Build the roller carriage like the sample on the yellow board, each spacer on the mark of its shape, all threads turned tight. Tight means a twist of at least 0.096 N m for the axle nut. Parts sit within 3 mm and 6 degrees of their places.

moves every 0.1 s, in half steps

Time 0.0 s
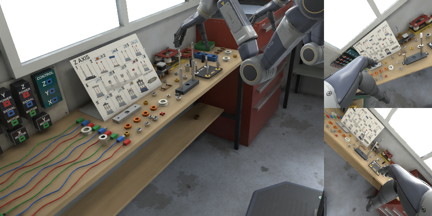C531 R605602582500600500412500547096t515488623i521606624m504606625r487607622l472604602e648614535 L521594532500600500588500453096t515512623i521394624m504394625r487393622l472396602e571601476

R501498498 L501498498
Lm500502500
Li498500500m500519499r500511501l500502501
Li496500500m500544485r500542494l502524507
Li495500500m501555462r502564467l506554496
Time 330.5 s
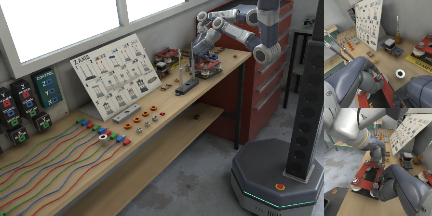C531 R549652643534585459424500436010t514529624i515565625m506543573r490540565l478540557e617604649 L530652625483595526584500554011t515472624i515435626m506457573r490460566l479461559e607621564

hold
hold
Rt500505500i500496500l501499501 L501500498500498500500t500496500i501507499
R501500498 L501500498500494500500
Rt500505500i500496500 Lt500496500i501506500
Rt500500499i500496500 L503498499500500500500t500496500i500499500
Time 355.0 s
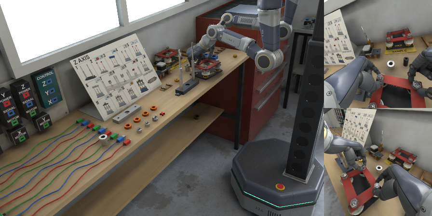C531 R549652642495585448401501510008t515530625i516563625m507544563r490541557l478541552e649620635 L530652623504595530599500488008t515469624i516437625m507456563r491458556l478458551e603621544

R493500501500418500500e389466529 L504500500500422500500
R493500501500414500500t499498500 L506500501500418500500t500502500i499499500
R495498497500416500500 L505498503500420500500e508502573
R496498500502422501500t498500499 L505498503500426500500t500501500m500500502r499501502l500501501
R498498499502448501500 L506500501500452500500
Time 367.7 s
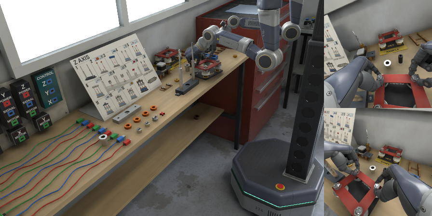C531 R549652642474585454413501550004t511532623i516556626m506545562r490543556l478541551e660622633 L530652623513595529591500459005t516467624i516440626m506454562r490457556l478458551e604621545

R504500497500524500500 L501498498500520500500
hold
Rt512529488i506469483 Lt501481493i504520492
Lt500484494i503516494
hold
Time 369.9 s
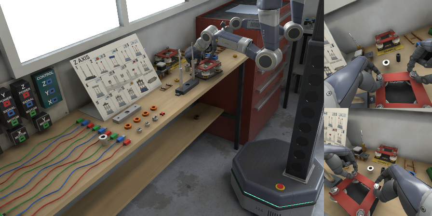C531 R549652641470585456417500556008t512529623i516559626m506545562r490543556l478541551e662622634 L530652623515595528588500453008t515469624i515437626m506454563r490457556l478458551e604621547

Rt502496500i499507499m500500502r500497503l500499501 Lt500502500
Rt503496501i500505499m500499507r500498506l501498505 Li500498499m500500502r500501502l500501501
Rt503497501m500499504r500499505l501499504 Li500500499m500502506r500502506l501502505
Rt502500501m500499507r500500503l501499503 Lm500503506r500501504l500502504
Rt500503500i499499500m500501504r500500502l500500502 Lm500500505r500503504l501502504
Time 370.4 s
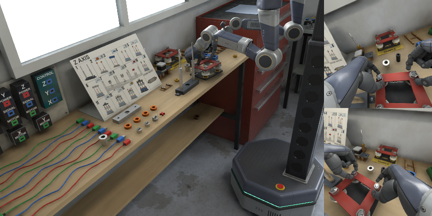C531 R549652641470585456418500557015t515524624i516566625m506544568r490541561l479540555e663622634 L530652623515595528588500453011t515471624i515435625m507457568r490459560l478460555e604621547

R502498501t499504500r500500502 Lm500499504r500502504l500501504
Rt500503500m500500502r500500502l500500502 Lm500499504
Rt500502500m500500502r500500502 Lm500500502
Rr500500502l500500502 Lm500500502r500500502l501500502
Rm500500502r500500502
Lm500500502r500499501
Rt500502500m500499501l501500501 Lr500499501
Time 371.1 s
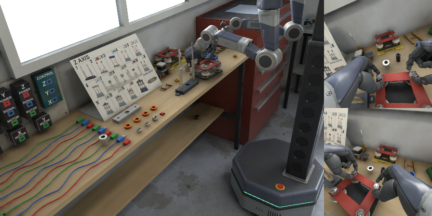C531 R549652641470585456418500557011t515528624i515565625m507544574r490540566l479539559e662622634 L530652623515595528588500453011t515471624i515435625m507456574r491460566l479461560e604621547

hold
hold
R503498499500498500500t500502500 L501500498500498500500
R504498502500484500500 L503500499500484500500
R503500504500468500500 L503500499500468500500
R501502503501446498500 L504498500500454500500
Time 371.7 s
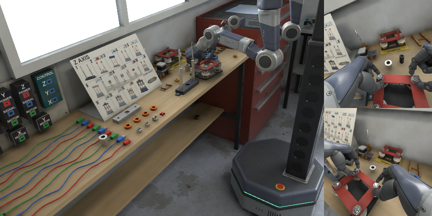C531 R550652642479585452409501541009t516530625i515565625m507543574r490540566l479539559e660622634 L530652622510595530595500469011t515471624i515435625m507456574r491460566l479461560e604621545

R496500503501426498500 L507500499498442499500
R493500501500414500500t499499500 L504500500500432500500
R489500499499404502500 L504498502500422500500
R492498498501404503500 L504498500500422500500
R495498497502412501500 L506498501499430502500
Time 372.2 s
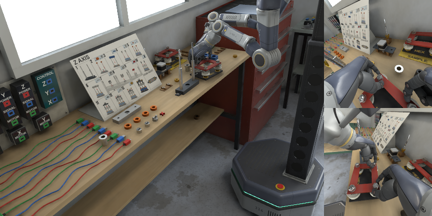C531 R549652642522585451409500459010t515529625i515564625m507543574r490540566l479539559e630614641 L530652623489595529594500535011t515471624i515435625m507456574r491460566l479461560e603622550

R497498496502422501500 L506498501499438502500
R502498496500450500500 L504498500500460500500e509498554
hold
hold
L504498497500500500500
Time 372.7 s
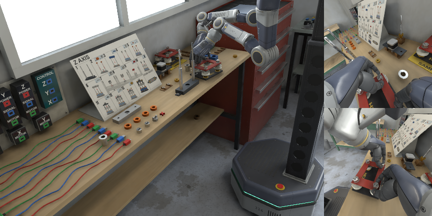C531 R549652642535585460425500434010t515529625i515565625m507543574r490540566l479539559e617604649 L531652623482595526583500556011t515471624i515435625m507456574r491460566l479461560e604622560

hold
Rt500504500i500497500 L500500500t500497500i500503500
Rt500506500i500496500 L501500498500498500500t500495500i500505500
R501498498i501495500
R502498496t500505500i500499500 L504498497500498500500t500496500i501505500
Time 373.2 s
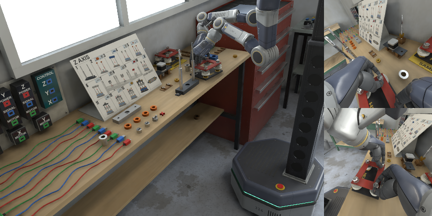C531 R549652642535585460425500434005t515532625i515562626m507543574r490540566l479539559e617604649 L531652622482595525582500557006t515468625i515438626m507456574r491460566l479461560e604622560

Rt501506498i501494498 L502498496500500500500t500495498i501506498
Rt502519493i503482493m500500497r500500498l500500498 L501500498500508500500t502483494i503518493m500500498r500500497l500500498
Rt504530486i505472487r500500497 L501500498500518500500t503472487i505528486m500500497l500500497
Rt504533484i506469485m500500497l500500497 L501498498500522500500t504468485i506530484l501500497
Rm500500497r500500497 L501498498500520500500i506530485m500500497r500500497l501500497
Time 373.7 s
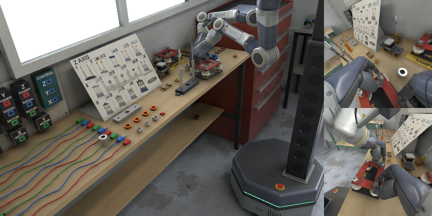C531 R549652642535585460425500434002t515535624i516560625m507543571r490540563l479540557e617604649 L531652622486595527588500547003t516466624i516440625m507456571r491460563l479461557e603622556

Rm500500497r500500497l501501498 L501496498502524501500m500500497
Rm500500497l501501498 L501498498502530501500m500500497r499500497l500500498
Rm500500497r500500497l500501498 L501498498500532500500i506530485m500500497r499500497l500500498
L500496500500532500500
Rt505532485m500500497r500501497l500500498 L500496500502530501500t501470486m500500497r500499497l500499498
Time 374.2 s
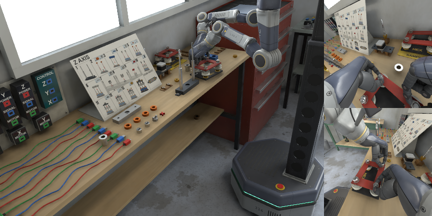C531 R549652642535585460425500434002t515535624i516560625m507544567r491540559l479541554e617604649 L531652622494595530598500520003t518466624i516440625m507456567r490460559l479461554e603622548

L500498500502530501500
Rm500500497l500501498 L500496500500532500500t500469486m500500497l500499498
Rm500501498r499501498 L500496500500532500500
L502498501500532500500m500499498r500499499l500499499
L502498501502532501500
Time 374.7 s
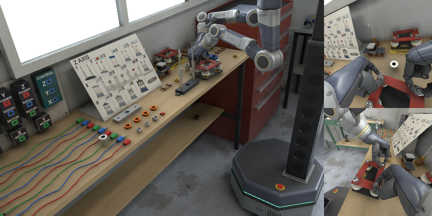C531 R549652642535585460425500434002t515535624i516560625m507545563r490542556l478542551e617604649 L530652622503595530600500491003t519466624i516440625m507455563r490459557l478459551e603621543

L502496501502520501500
Lt497469486r500499499l500499499
L504498502501502498500
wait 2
Rt504527488i504476489m500500499r500501500 Lt497475489i505525488r499499500
Rt501511497i501490497m500500499 Lt498490497i502510497r500499500
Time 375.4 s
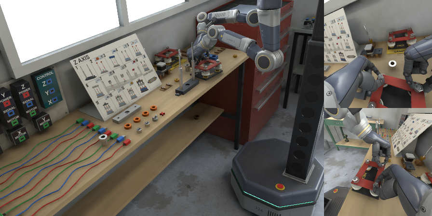C531 R549652642535585460425500434003t515534624i518560625m507545563r490542556l478542551e617604649 L530652622505595531599500485004t520466624i516440625m507455563r490457556l478458550e603621542

Rt500499500i499500500m500500501r500499500 Lt500501500i500499500r500501500
Rt499498500i498502500m500500501r500499500 Lt500502500i500498500r500501500
Rt500498500i500503500 Lt500503500i500497500
Rt500498500i500503500
Ri500502500 Li500499500
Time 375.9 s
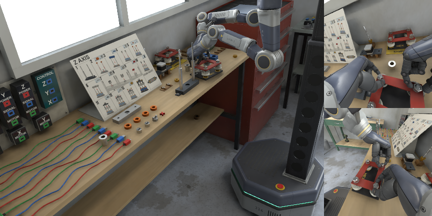C531 R549652641535585460425500434009t515530625i516564625m507545564r490541556l478542551e617604649 L530652622505595531599500484009t520470624i515436625m507455563r490458556l478458550e603621542

Ri500499500
Rt501498500i500499500m500500502r500500502l500499501
Rt500498500i499500500m500501504r500499504
Rt500499500i499501500m499500505l501498505
Rr500499506l501499505 L503498499
Ri500501500m500498505l500499503
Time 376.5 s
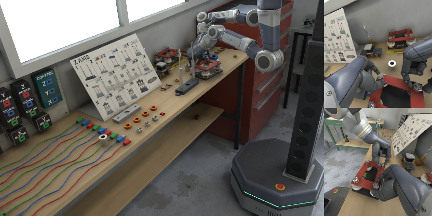C531 R549652641535585460425500434011t515528625i515564625m506544569r490540562l479540556e617604649 L530652622505595531599500484010t520470624i515436625m507455563r490458556l478458550e603621542

Rr500500504l500500502
Rm500499504r500500502l500500502
Rr500500502
Rm500500502l500500502
Rm500501502
R504498500m500501501
hold
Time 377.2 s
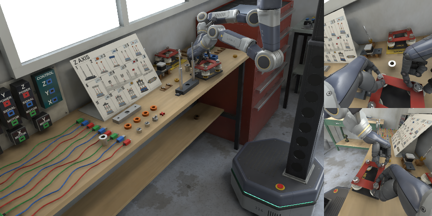C531 R549652641535585460425500434011t515528625i515565625m507544574r490540566l478539559e617604649 L530652622505595531599500484010t520470624i515436625m507455563r490458556l478458550e603621542

hold
hold
R503482499t500493500i500507500 L503482499t499509500i500492500m500500502r500500503l500500502
R503464499t500491500i500509500 L503464499t497511500i500489500m500502507r500501504l500501503
R503454499500504500500 L507452504499500502500t496509500i499491500m499500506r500501508l501502506
R503450499500508500500 L513440509497500501500i500496500m499500506r500501506l501501503
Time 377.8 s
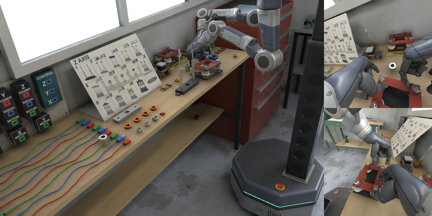C531 R549645641535585460424500435022t515521625i515573625m507544574r490540566l478539559e618605648 L531645622505595531599500484023t517479624i515426625m507456569r490459560l478459554e603621545

R504440500500512500500 L520424505m499500505l501502503
R504430500500514500500 L523410498t499501500m500500502r500500502l501502503
R503432499500514500500 L527406487m500500502r500500502
R503444499500512500500 L529410479l500500502
R503456499498510499500 L528422476
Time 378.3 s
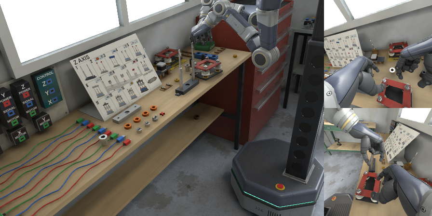C531 R549629641529585456417500445024t515520625i515574625m506544574r490540566l478539559e619606646 L537622621504595530599500485025t515481624i515425625m506456573r490460566l479462558e603622556

R502468501498506499500 L525434477m500501501l500499501
R502482501500504500500 L521450481503500499500
L515464488e504494531
L508480493
hold
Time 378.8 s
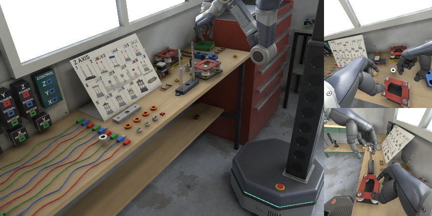C531 R549624641528585455415500448024t515520625i515574625m506544574r490540566l478539559e619606645 L542609616505595531599500485025t515481624i515425625m506457574r490460566l479461559e603621564

hold
hold
L503500499
hold
hold
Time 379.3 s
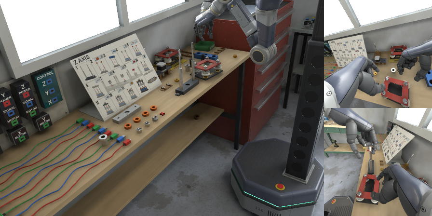C531 R549624642528585455415500448024t515520625i515574625m506544574r490540566l478539559e619606645 L542609616505595531599500485025t515481624i515425625m506457574r490460566l479461559e603621564

hold
hold
hold
hold
hold
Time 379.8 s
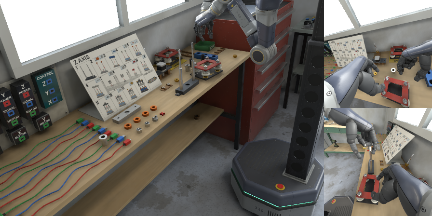C531 R549624642528585455415500448024t515520625i515574625m506544574r490540566l478539559e619606645 L542609616505595531599500485025t515481624i515425625m506457574r490460566l479461559e603621564

done
